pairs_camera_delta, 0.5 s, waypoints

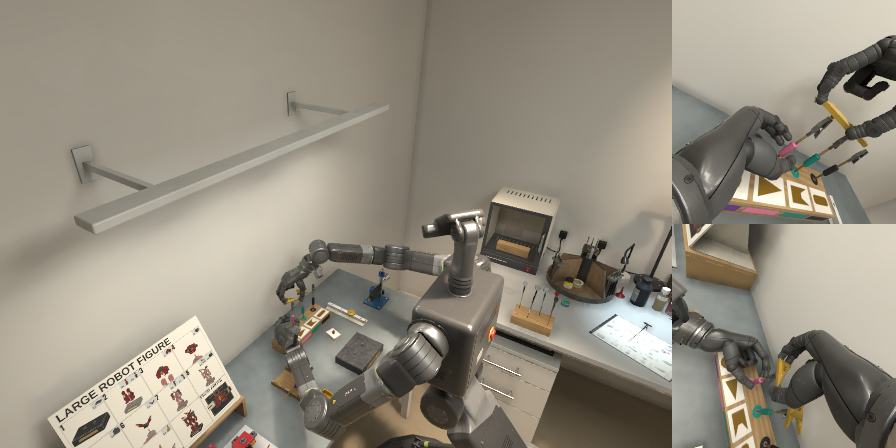R -167 287 1577, -3 87 49, -98 8 -20, 43, tips 15 17 125, 23 75 126, 6 75 125, -10 42 59, -22 40 53. L -172 376 1619, 30 -32 90, 95 16 -26, 22, tips 15 -28 124, 24 -65 125, 6 -66 125, -10 -40 66, -22 -39 59. Base. Camera 1961, 0 -87 -48

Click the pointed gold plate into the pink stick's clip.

R: position x=+1 y=+0 z=+0 rotation rx=+0.0 ry=+0.1 rz=-0.1 grip=+7 thumb thumb_x=+0 thumb_y=-4 thumb_z=+0 index index_x=+0 index_y=+4 index_z=+0 middle middle_x=+0 middle_y=+5 middle_z=+0 ring ring_x=+0 ring_y=-2 ring_z=+4 little little_x=+0 little_y=+0 little_z=+1 | L: position x=+0 y=+0 z=+0 grip=+1 thumb thumb_x=+0 thumb_y=+0 thumb_z=+1 index index_x=+0 index_y=+0 index_z=+0 middle middle_x=+0 middle_y=+0 middle_z=+0 ring ring_x=+0 ring_y=+0 ring_z=+0 little little_x=+0 little_y=+0 little_z=+0 | base forward=+0 left=+0 turn_left=+0.0
